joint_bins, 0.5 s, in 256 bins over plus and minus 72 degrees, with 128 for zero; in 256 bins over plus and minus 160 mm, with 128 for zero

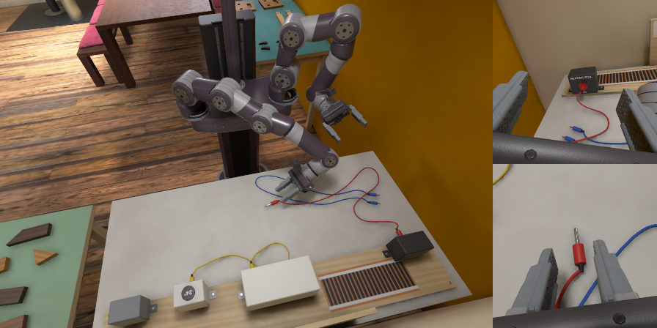R joints -54 85 16 18 143 -100 139, 428 88 60, 16 -79 -59, -98 -20 1, 40. L joints 60 6 57 133 -48 -97 144, 343 355 260, 97 22 -7, 18 -90 -40, 94. Torso joints 725. Base. Camera 883 -107 897, -60 8 -79, 20 98 -5

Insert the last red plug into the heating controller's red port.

131 131 133 128 128 137 131 97 128 128 128 128 128 128 128 255 128 128 128 128
